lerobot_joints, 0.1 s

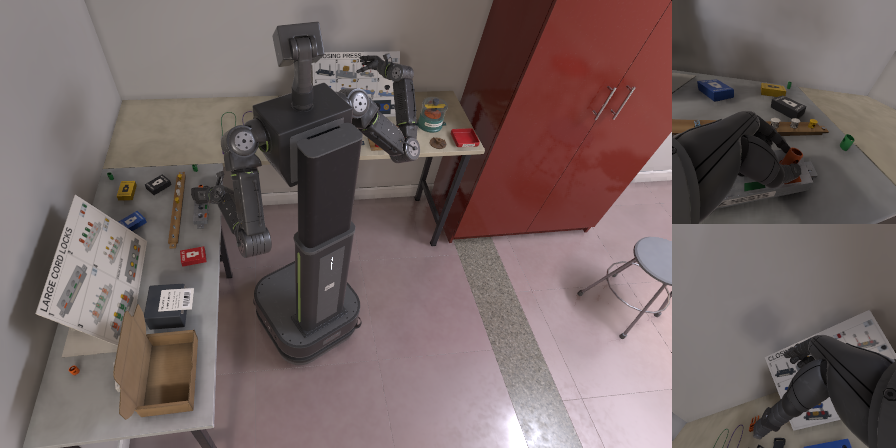R joints -29 34 72 128 90 -64 54, 346 -461 366, 66 68 -32, 72 -70 1, 81, tips 13 -10 103, 18 89 104, 3 90 105, -11 90 102, -24 88 86. L joints -43 13 2 126 -36 -34 121, 346 287 36, 74 -30 -60, -37 -93 0, 10, tips 15 -23 104, 14 -54 106, 5 -38 53, -9 -35 48, -19 -35 43. Torso joints 795. Base. Camera -922 597 1309, 50 -40 -77, -56 -82 6
{"right_j1.pos": -29.3, "right_j2.pos": 34.1, "right_j3.pos": 71.6, "right_j4.pos": 127.6, "right_j5.pos": 90.5, "right_j6.pos": -63.9, "right_j7.pos": 54.5, "right_grip.pos": 100, "right_thumb_x.pos": 12.5, "right_thumb_y.pos": -10.4, "right_thumb_z.pos": 103.3, "right_index_x.pos": 17.8, "right_index_y.pos": 89.0, "right_index_z.pos": 104.3, "right_middle_x.pos": 3.3, "right_middle_y.pos": 89.6, "right_middle_z.pos": 105.3, "right_ring_x.pos": -10.6, "right_ring_y.pos": 89.9, "right_ring_z.pos": 102.2, "right_little_x.pos": -23.6, "right_little_y.pos": 87.8, "right_little_z.pos": 85.8, "left_j1.pos": -42.8, "left_j2.pos": 12.7, "left_j3.pos": 1.7, "left_j4.pos": 126.3, "left_j5.pos": -35.6, "left_j6.pos": -34.2, "left_j7.pos": 120.6, "left_grip.pos": 13, "left_thumb_x.pos": 14.7, "left_thumb_y.pos": -23.2, "left_thumb_z.pos": 104.5, "left_index_x.pos": 14.3, "left_index_y.pos": -54.2, "left_index_z.pos": 105.6, "left_middle_x.pos": 5.5, "left_middle_y.pos": -38.0, "left_middle_z.pos": 53.4, "left_ring_x.pos": -8.8, "left_ring_y.pos": -35.2, "left_ring_z.pos": 47.6, "left_little_x.pos": -18.5, "left_little_y.pos": -34.7, "left_little_z.pos": 43.4, "t1.pos": 795.0, "forward.pos": 0.0, "left.pos": 0.0, "turn_left.pos": 0.0}

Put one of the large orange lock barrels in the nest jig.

{"right_j1.pos": -29.3, "right_j2.pos": 34.1, "right_j3.pos": 71.6, "right_j4.pos": 127.6, "right_j5.pos": 90.5, "right_j6.pos": -63.9, "right_j7.pos": 54.4, "right_grip.pos": 100, "right_thumb_x.pos": 12.5, "right_thumb_y.pos": -10.3, "right_thumb_z.pos": 103.3, "right_index_x.pos": 17.8, "right_index_y.pos": 89.0, "right_index_z.pos": 104.3, "right_middle_x.pos": 3.3, "right_middle_y.pos": 89.6, "right_middle_z.pos": 105.3, "right_ring_x.pos": -10.6, "right_ring_y.pos": 89.9, "right_ring_z.pos": 102.2, "right_little_x.pos": -23.7, "right_little_y.pos": 87.8, "right_little_z.pos": 85.8, "left_j1.pos": -42.8, "left_j2.pos": 12.7, "left_j3.pos": 1.7, "left_j4.pos": 126.4, "left_j5.pos": -35.6, "left_j6.pos": -34.2, "left_j7.pos": 120.6, "left_grip.pos": 24, "left_thumb_x.pos": 12.7, "left_thumb_y.pos": -17.5, "left_thumb_z.pos": 104.4, "left_index_x.pos": 12.7, "left_index_y.pos": -62.4, "left_index_z.pos": 105.6, "left_middle_x.pos": 5.5, "left_middle_y.pos": -36.4, "left_middle_z.pos": 59.5, "left_ring_x.pos": -8.8, "left_ring_y.pos": -34.3, "left_ring_z.pos": 52.3, "left_little_x.pos": -18.0, "left_little_y.pos": -33.3, "left_little_z.pos": 46.5, "t1.pos": 795.1, "forward.pos": 0.1, "left.pos": 0.0, "turn_left.pos": 0.0}
